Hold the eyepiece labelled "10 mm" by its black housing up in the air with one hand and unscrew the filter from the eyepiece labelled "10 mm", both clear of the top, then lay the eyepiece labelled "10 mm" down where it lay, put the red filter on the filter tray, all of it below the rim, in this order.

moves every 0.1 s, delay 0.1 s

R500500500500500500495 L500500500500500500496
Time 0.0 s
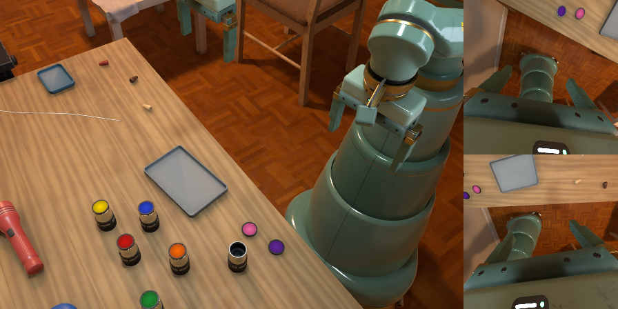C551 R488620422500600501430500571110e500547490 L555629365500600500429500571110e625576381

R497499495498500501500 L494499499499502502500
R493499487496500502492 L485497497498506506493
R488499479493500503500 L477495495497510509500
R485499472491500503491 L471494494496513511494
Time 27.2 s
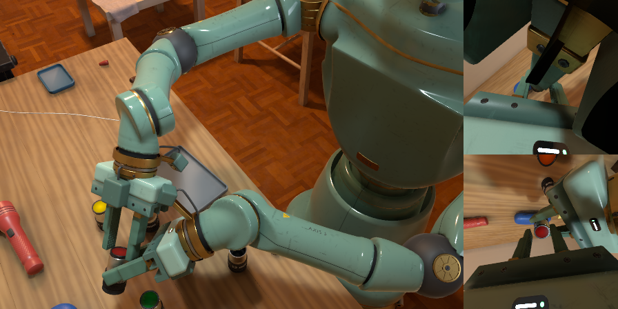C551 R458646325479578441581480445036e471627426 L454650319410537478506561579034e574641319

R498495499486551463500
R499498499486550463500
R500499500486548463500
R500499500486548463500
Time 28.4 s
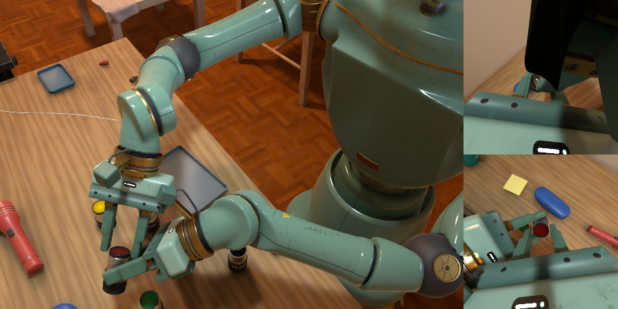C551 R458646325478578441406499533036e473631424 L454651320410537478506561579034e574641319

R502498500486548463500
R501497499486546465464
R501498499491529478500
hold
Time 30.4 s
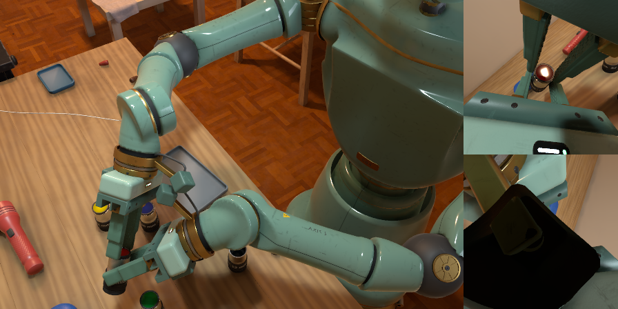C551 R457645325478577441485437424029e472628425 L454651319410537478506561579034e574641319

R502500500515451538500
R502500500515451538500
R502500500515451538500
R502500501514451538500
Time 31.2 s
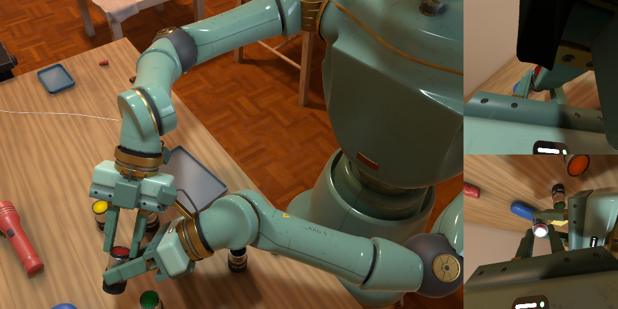C551 R458645325478577440597521491029e471626426 L454651320410537478506562578034e574641319

R500500501
hold
R500500501500500500510
R500500501500500500508
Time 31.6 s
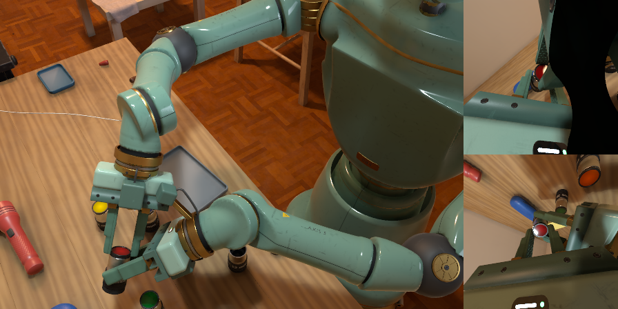C551 R458645325479577440596528502029e471626426 L454651320410537478506562578034e574641320

hold
R502499500
R502499500499504498500
R501499500494520485500
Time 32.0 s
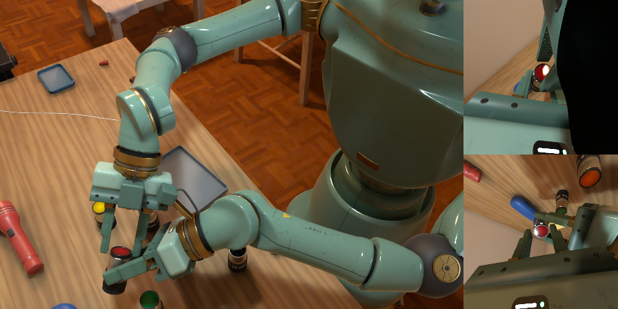C551 R458646325479578441596527500037e471626426 L454651319410537478506562578034e574641319

R501499499489537472500
R501499499487546464500
R501499500486548462500
R501498500486549462500
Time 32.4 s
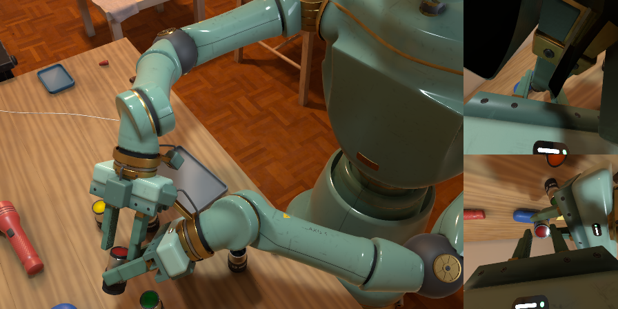C551 R458646325479578441587487452036e471627426 L454650319410537478506561579034e574641319

R500497499486550463500
R498495499486551463500
R501499500486549463500
R500499500486549463500
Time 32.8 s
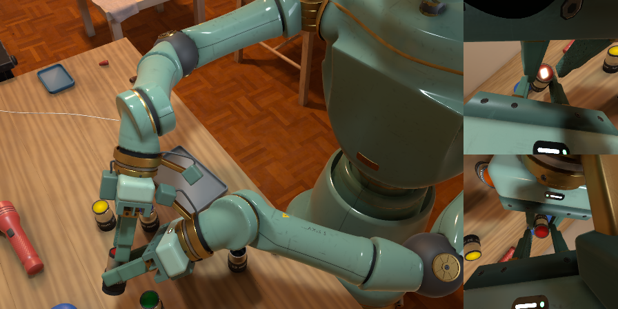C551 R458645325479578441518443420037e472628425 L454651319410537478506561579034e574641319

R500500500486548463500
R500499500486548463500
R501498501486547463500
R503498499486548462500
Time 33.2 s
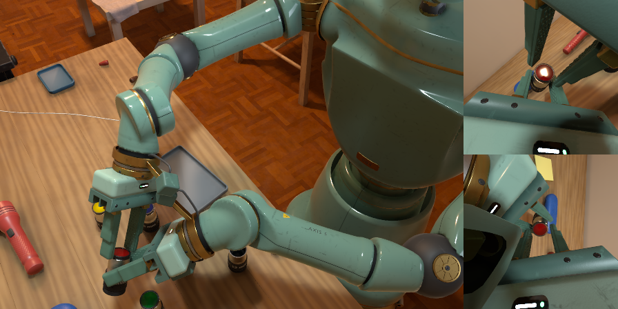C551 R457646325478577441437442448037e472629425 L454651319410537478506562578034e574641319

R502500499486548463500
R501501500486549462500e500501500
R502500500486548462500
R501499500486547463500
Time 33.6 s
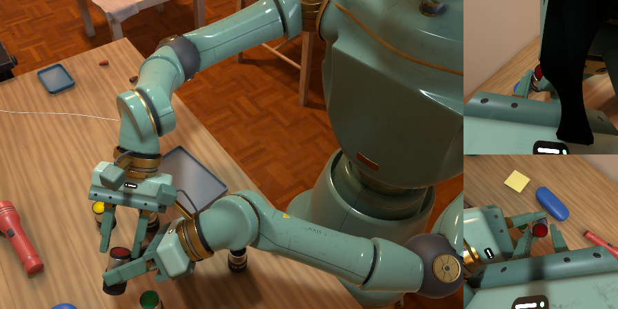C551 R458646325478578441402485516037e473630425 L454651320410537478506562579034e574641319

R501499500485548463500
R502498500486548463500
R501497499486548463500
R498495499485550464500
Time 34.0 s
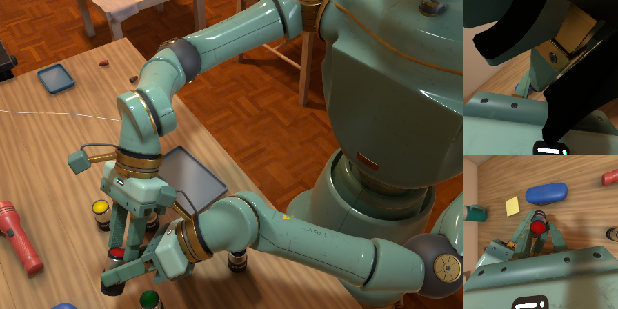C551 R458646325480578441441538571037e473631424 L453650319409537479507561579034e574641319

R500499499486546466463
R500499500491529478500
R500499500496512491500
hold
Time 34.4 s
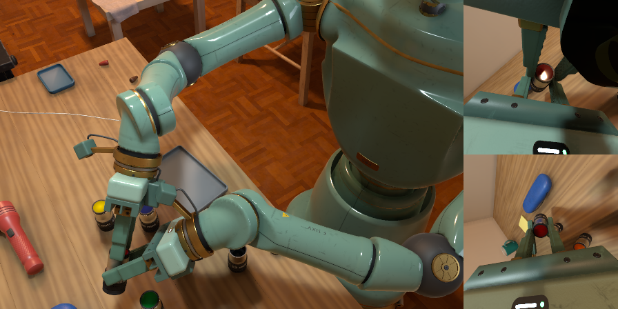C551 R458646325479578441502561579029e474633423 L454651319410537478506562578034e574641319

R501499500501497503500
R501499500505480515500
R501499500510463529500
R500499501513454536500
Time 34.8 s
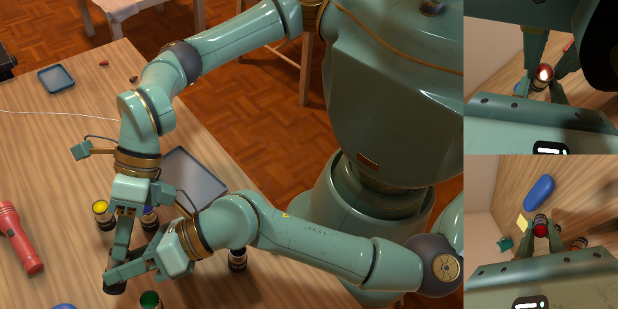C551 R458646325479578441481556580029e473632423 L454651319410537478506562579034e574641319

R501499500514452538500
R501499500514452537500
R501499500515452538500
R501499500514453538500
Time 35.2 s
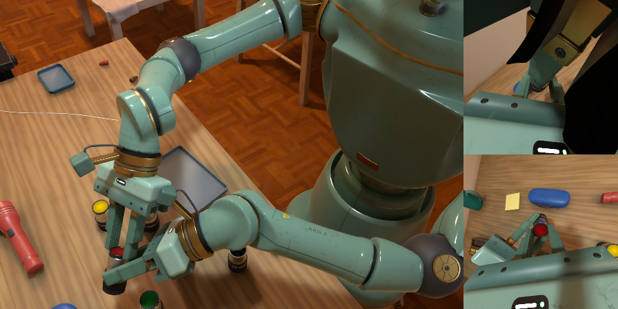C551 R458646325479577440413513548029e473631425 L454651319410537478506561579034e574641319

R501499500514453538500
R500499500514452538500
R500499500514452538500
R500499501514451539500
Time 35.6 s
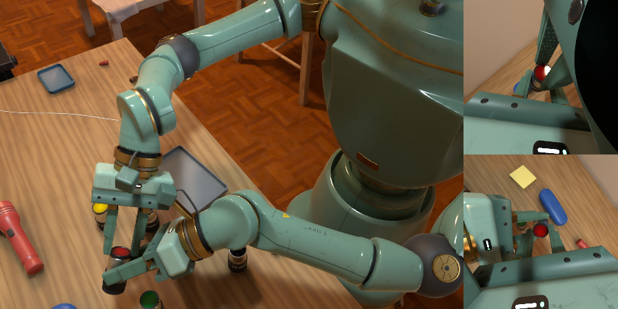C551 R458645325479577440410461481030e472630425 L454651320410537477505561579035e574641319

R499500501515451539500
R499500501514452539500
R499499501513453539500
R498500501513452539500
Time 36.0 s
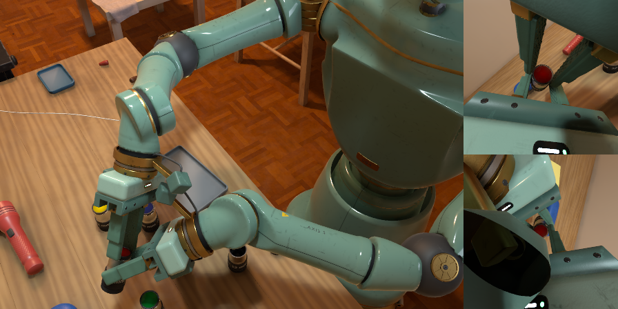C551 R458645325480578441475438426030e472628425 L454651320410537478506562578035e574641320

R499499501513452538500
R499499501512452538500
R500499501512451538500
R501500501514451538500
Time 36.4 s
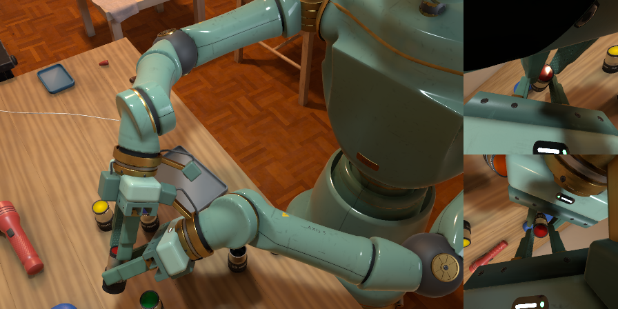C551 R458645325479577441558461428030e471627426 L454651320410537478506562578035e574641320

R501500500514452538500
R500500500514452538500
R500500501513456535500
R500500501509472523500
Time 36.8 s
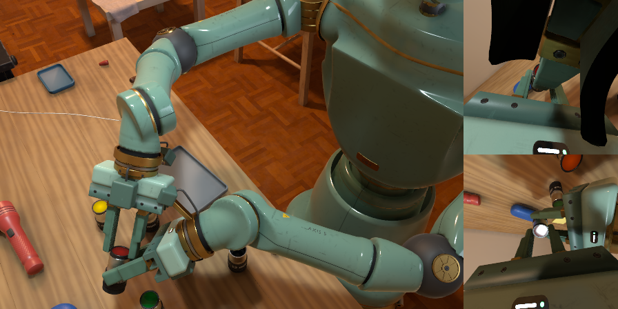C551 R458645325479578440598520491029e471626426 L454651320410537478506562578035e574641319

R500500501503489510500
hold
hold
R500500501500501500510
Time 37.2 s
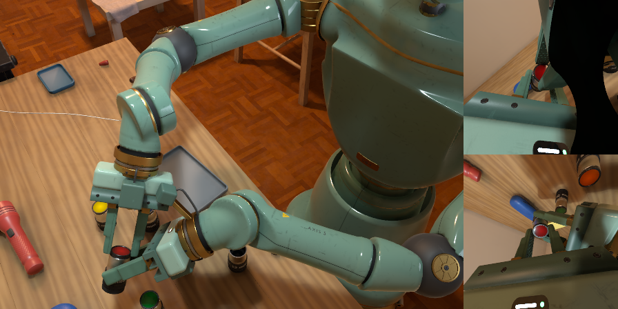C551 R458645325479577440596528502029e471626426 L454651320410537478506562578034e574641319

R500500501500501500507
hold
R502500500500500501500
R501499500499503498500
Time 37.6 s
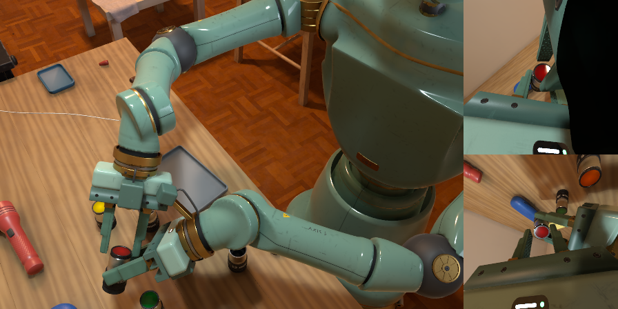C551 R458645325479577440596528502036e471626426 L454651320410537478506562578034e574641319

R501499500495519485500
R502499500489537472500
R502498500487546465500
R501498500486547463500
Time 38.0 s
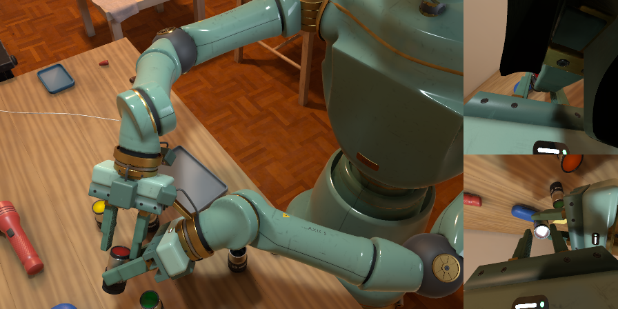C551 R458646325478578441594501466036e471627426 L454651319410537478506561579034e574641319

R501497499486548463500
R500497499486550463500
R500499500486549463500
R500499500486548463500
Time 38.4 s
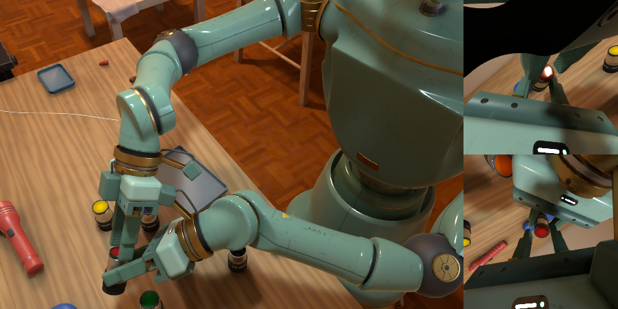C551 R458645325479578441539451422036e471627426 L454651319410537478506561579034e574641319

R500499500486548463500
R501499500486548463500
R501499501487548463500
R501499501487548463500
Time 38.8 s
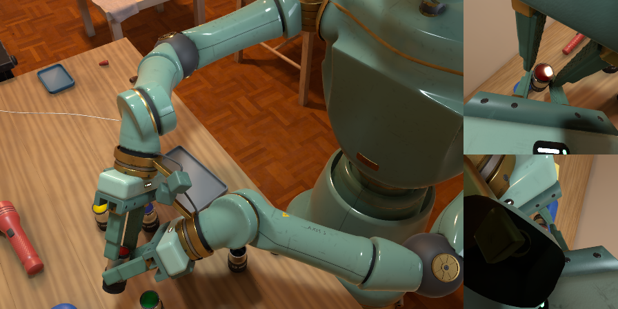C551 R458645325478577440455438436036e472629425 L454651319410537478506562578034e574641319

R502499500486548462500
R502500500486548463500
R501500500486548463500
R502499499486548463500
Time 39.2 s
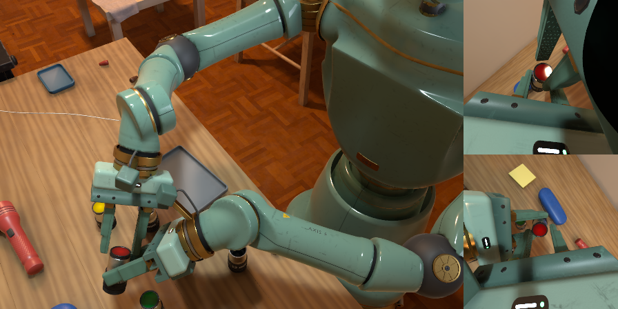C551 R458645325478578441403477507036e472630425 L454651319410537478506562579034e574641319

R501499499485548462500
R501499500485548463500
R502499500486548463500e500500500
R501497500486549462500
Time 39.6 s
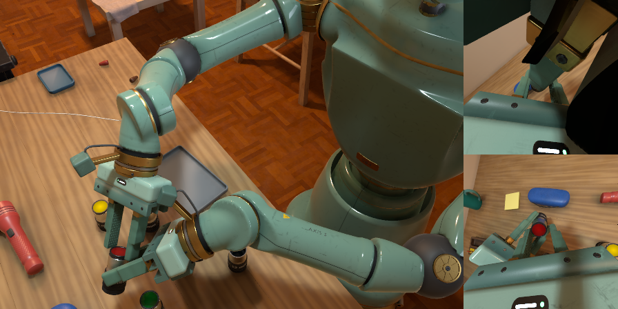C551 R458646325478577440425526561036e473632424 L454651319410537479507561579034e574641319

R500499500486549462500
R500499500487546465464
R500499500491529478500
R500499501496511492500
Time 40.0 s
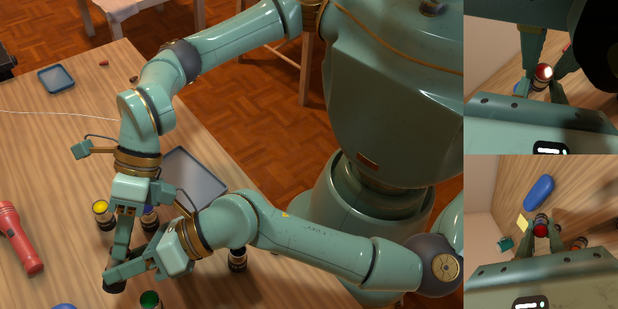C551 R458645325478578441498560580029e473632424 L454651320410537478506562579034e574641319

hold
R500499501501497502500
R501499501506481515500
R501499501511464529500
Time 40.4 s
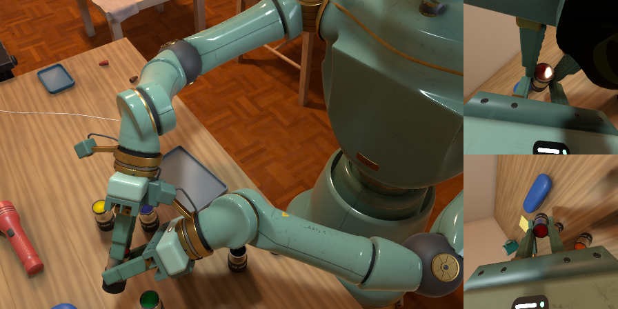C551 R458645325479577441498560580029e473632424 L454651320410537478506562578034e574641320

R501499501513454536500
R500499501514452537500
R500499501514452537500
R500499501514452538500
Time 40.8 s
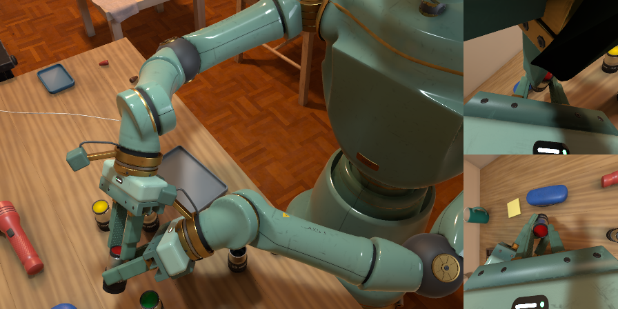C551 R458645325479577440425527561029e473631424 L454651320410537478506562579034e574641319

R501499501514453538500
R501499501514453538500
R500499500514452539500
R500499500514453539500
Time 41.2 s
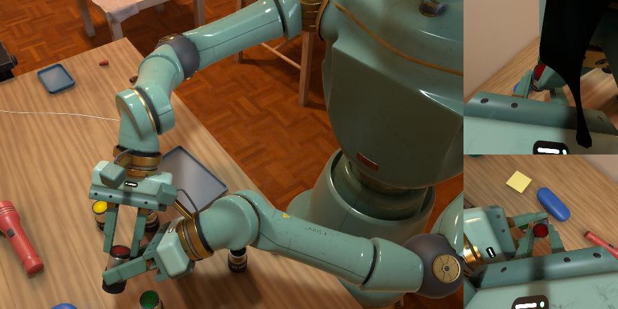C551 R458645325480578440404472497029e472630425 L454651320410537478506562578034e574641319

R500499501513453538500
R500499501513453538500
R500499501513453538500
R500499500513452539500
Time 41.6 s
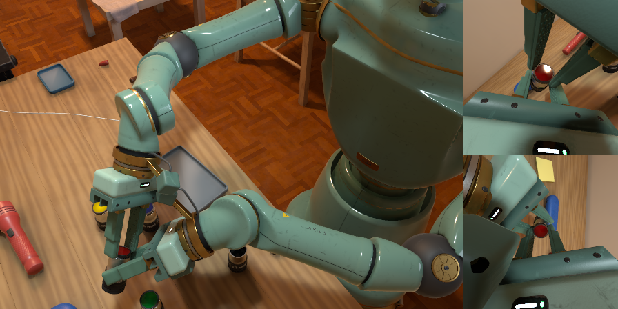C551 R458645325479578441454439435029e472628425 L454651320410537478506562578034e574641319

R501499500513451539500
R501498501513452538500
R501498501512452537500
R501499500513451537500
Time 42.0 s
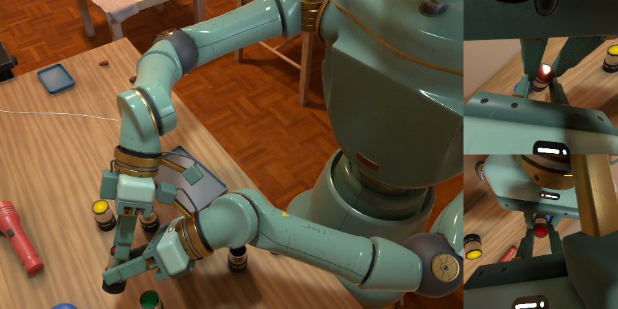C551 R458645325478578441548457424029e471627425 L454651320410537477506562578034e574641320

R501499501513451537500
R501499501513451537500
R501498502513452537500 L500499500501500500500
R501497503513455535500
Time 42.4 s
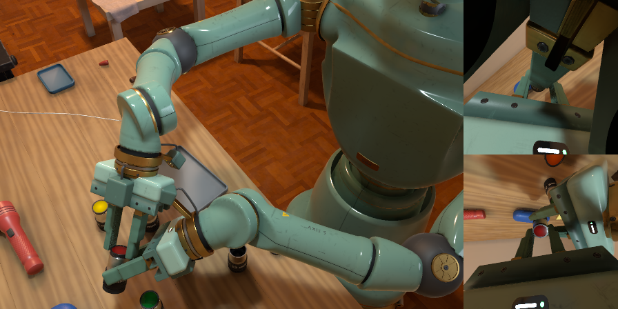C551 R458645325478577441594501467029e471626426 L454651320410537478506562578034e574641320

R502497502508471522500 L501499499
R502498502503489508500
hold
hold
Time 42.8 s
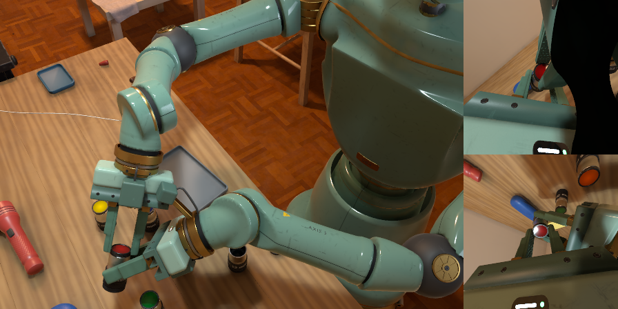C551 R458645325479577440596528502029e471626427 L454650320410537478506562579034e574641319

R501499502500500500510
R501498502500500500508
hold
R502499500
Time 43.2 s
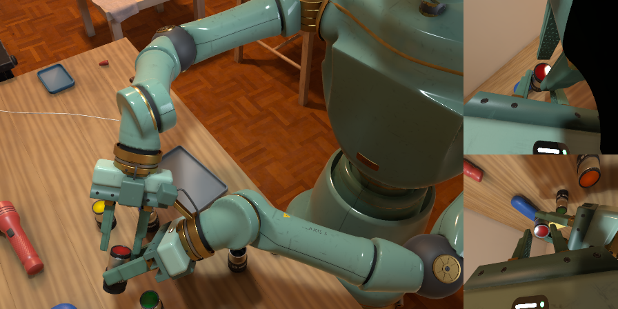C551 R458645326478577440596528502037e471626427 L454651319410537478506561579034e574641319

R501500500497511492500
R501501499492529477500
R501501498488543466500
R501500499486548463500 L500499501
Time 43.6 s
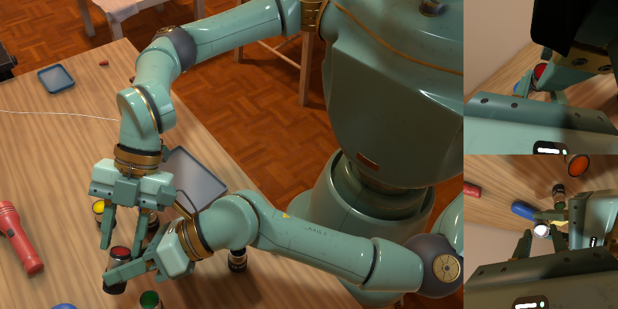C551 R458645326479578441597508475036e471626427 L454651319410538478506561579034e574641319

R502499500486548463500
R502498500486549463500
R501499500486549462500
R500499500486548463500
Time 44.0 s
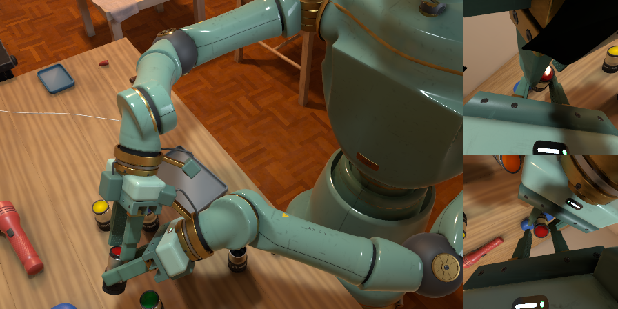C551 R458645325478578441549456425037e471627426 L454651319410538478506561579034e574641319

R500500501486548463500
R501499501486548463500
R501499500489538471463
R501499500495519485500
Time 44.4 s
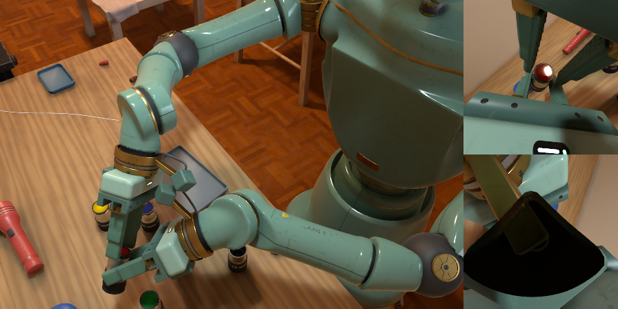C551 R458645325478577440466437431037e472628426 L454651320410538478506561579034e574641319

hold
hold
R501499501503490508500
R501499501508471522500
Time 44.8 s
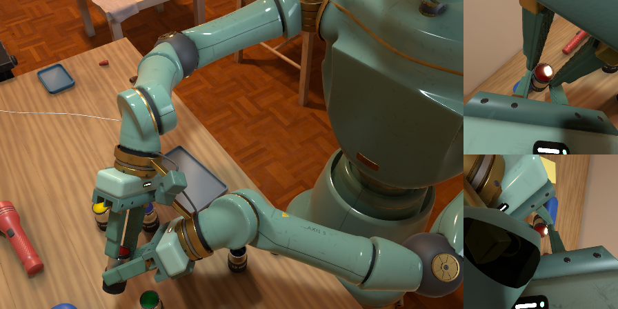C551 R458645325478577441456438435029e472629425 L454651320410538478506561579034e574641320

R501499501513457533500
R500500501514453537500
R500499501514452538500
R500499501514452538500
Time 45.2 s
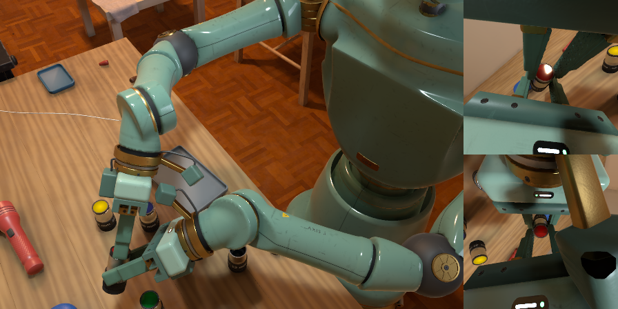C551 R458645325479578441529447420029e472628426 L454651319410538478506561579034e574641319

R501499501514452538500
R501499501514452537500
R501499501514452537500
R501498502514452537500
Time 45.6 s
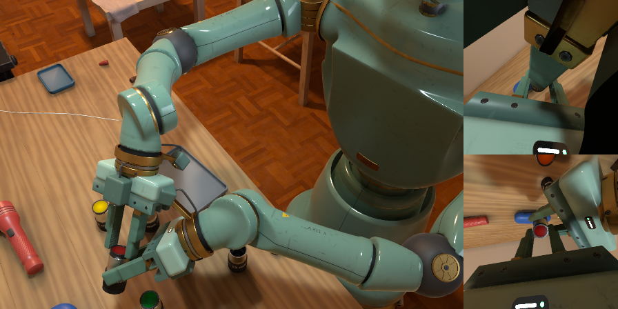C551 R458645325478578441591494459029e471627426 L454651320410538478506561579034e574641319

R501497502511462529500
R501497502505480515500
hold
R501500500500500500500
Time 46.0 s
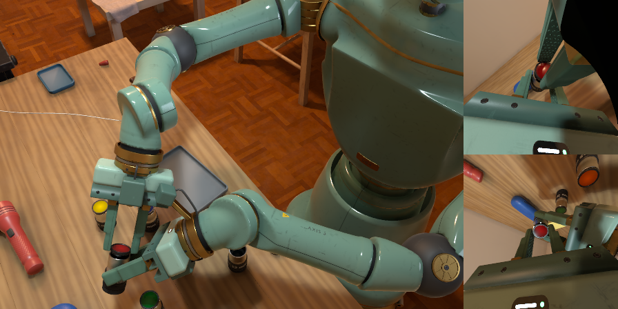C551 R458644326478577440596528502029e471626427 L454651319410538478506561579034e574641319

R501499500
hold
R500496503
R500493506
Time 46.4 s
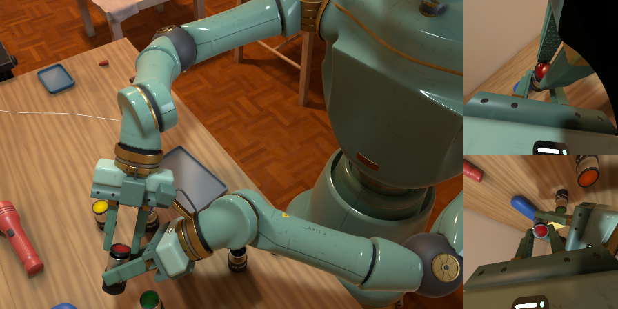C551 R458644326478578441596528502029e471626427 L454651319410538478506561579034e574641319

R499488511499503498500 L500499503502500499500
R496483515498507494500 L500500508506500497500
R487485520497511491500 L499501512510499494500
R476490523496513490500 L498502516514498492500
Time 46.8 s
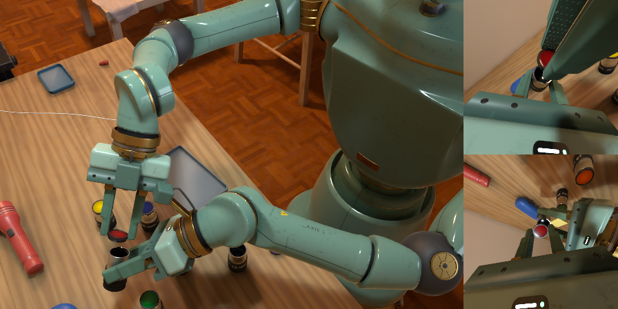C551 R457639331478577440597523495029e469624430 L454651321411541480508557582034e573640320

R471498527498513490500 L498503518515498491500
R474503529500513489500 L498503519515499491500
R489509531503513489500 L499502518515499491500
R508517533507514487500 L499501518516499491500
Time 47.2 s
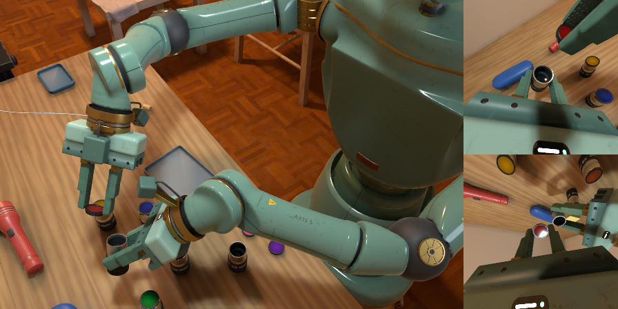C551 R446639342479580443597508475029e467623438 L452653328418556489512536592034e569637324

R522522534511514487500 L499502519516498491500
R526523534512514487500 L499502519516498491500
R527524535513514487500 L499503518515499491500
R527524535513515487500 L499506516513499492500
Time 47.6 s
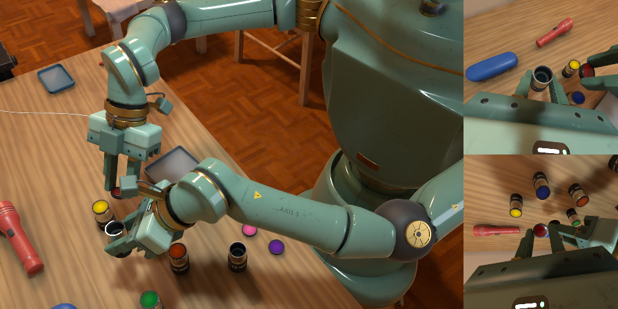C551 R454648356484589458590496457029e466623446 L452654336426567501512512598034e564634329

R527523535514515488500 L500512512509499495500
R528523535514516489500 L500521506505499498500e499505504
R528523535514516490500 L501528502
R527523535514516491500 L501530500
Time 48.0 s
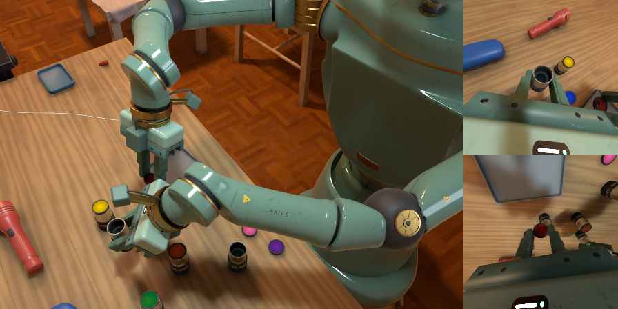C551 R464658370492597478577492436029e465620452 L451661340430571508512500599034e561633334

R525523533514516492500 L501527500
R523522530513516494500 L501522500
R518521522510516496500 L501515501
R510519511505516497500 L501508501
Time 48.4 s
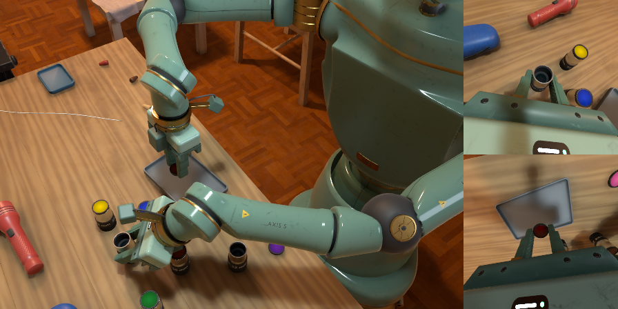C551 R474667383499600497559499419029e465619456 L451672340430571508512500599034e562638335

R503514503501513499500 L500502500500500500518
R501507500500507500500
hold
hold
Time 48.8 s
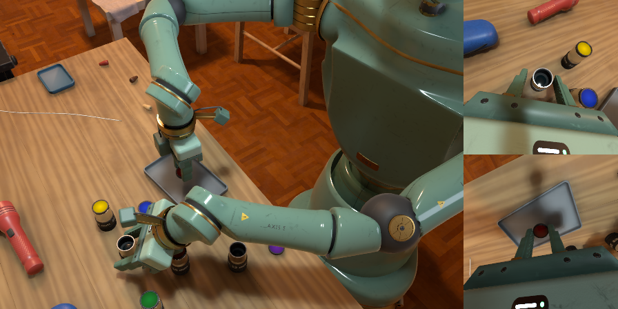C551 R475672385500600500546500411029e465620456 L451673340430571508512500599052e562639335

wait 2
R500508501 L501486500
R500516501 L501471500
R500518500 L500458501
R501514500 L501453501
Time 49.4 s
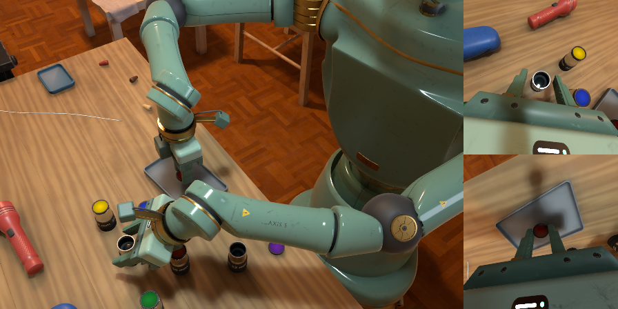C551 R475675385500600500547500411029e465622456 L451667340430571508512500599052e562637334

R501508500 L506450500
R501503501500500500516 L511453499
L512461498e504483486
L511471498
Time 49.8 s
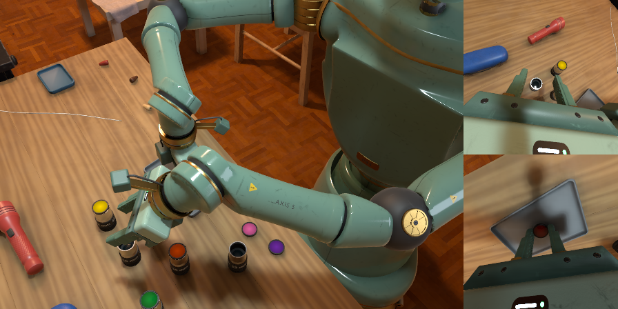C551 R475679385500600499546500411035e465624456 L453648340430571508512500599052e562629331

L508483499
hold
hold
hold
